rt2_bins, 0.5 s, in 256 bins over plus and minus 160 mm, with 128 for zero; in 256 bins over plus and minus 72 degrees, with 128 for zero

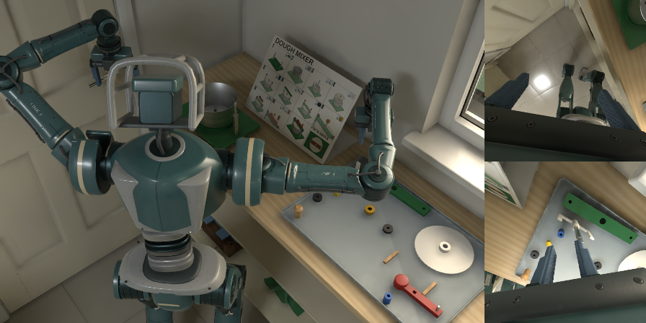R 331 -563 1021, 1 1 -100, -2 -100 -1, 31. L 357 218 1177, 0 0 -100, 0 -100 0, 110. Base. Camera -907 -292 2203, 68 7 -73, 10 -100 -1

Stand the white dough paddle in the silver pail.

0 120 112 122 127 129 128 183 128 128 128 128 128 128 0 128 128 128
